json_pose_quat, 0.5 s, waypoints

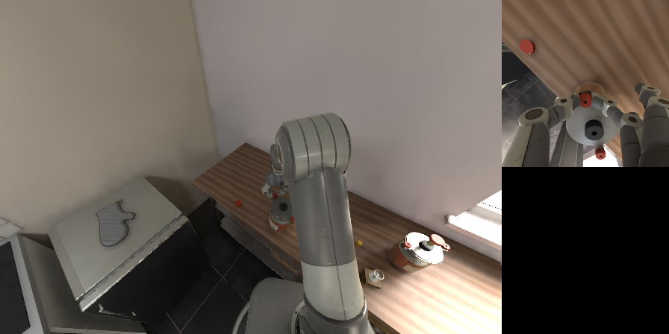R 563 139 177, 0 0 -100, 35 -93 0, 19, tips 0 -22 175, 30 95 176, 0 20 177, -30 95 176. Base. Camera 21 171 883, 71 13 -69, 18 -98 0
{"arm": {"position": [0.563, 0.139, 0.177], "rotation": [0.002, 0.984, 0.180, 0.001], "gripper": 0.019, "thumb": [0.000, -0.022, 0.175], "index": [0.030, 0.095, 0.176], "middle": [0.000, 0.020, 0.177], "ring": [-0.030, 0.095, 0.176]}, "base": [0.000, 0.000, 0.000]}

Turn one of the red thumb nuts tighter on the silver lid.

{"arm": {"position": [0.562, 0.140, 0.185], "rotation": [0.002, 0.979, 0.206, 0.001], "gripper": 0.041, "thumb": [0.000, -0.036, 0.175], "index": [0.030, 0.106, 0.170], "middle": [0.000, 0.034, 0.178], "ring": [-0.030, 0.107, 0.170]}}
